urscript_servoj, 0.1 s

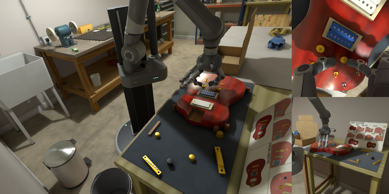R joints -53 12 -7 121 -13 56 142, 359 307 917, 0 -1 -100, -38 -93 1, 28, tips 0 -24 158, 30 123 159, 0 28 161, -30 124 157. Torso joints 674. Base. Camera 995 -120 1386, -81 13 -58, 24 96 -11
servoj([-0.9217, 0.2034, -0.1285, 2.1160, -0.2284, 0.9699, 2.4767])
rq_move(207)
set_thumb([0.000, -0.024, 0.158])
set_index([0.030, 0.123, 0.159])
set_middle([0.000, 0.028, 0.161])
set_ring([-0.030, 0.124, 0.157])
set_torso([0.674])
set_base([0.000, 0.000, 0.0000])

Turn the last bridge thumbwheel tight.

servoj([-0.9396, 0.1953, -0.1178, 2.1298, -0.2240, 0.9573, 2.5080])
rq_move(218)
set_thumb([0.000, -0.023, 0.157])
set_index([0.030, 0.125, 0.157])
set_middle([0.000, 0.021, 0.160])
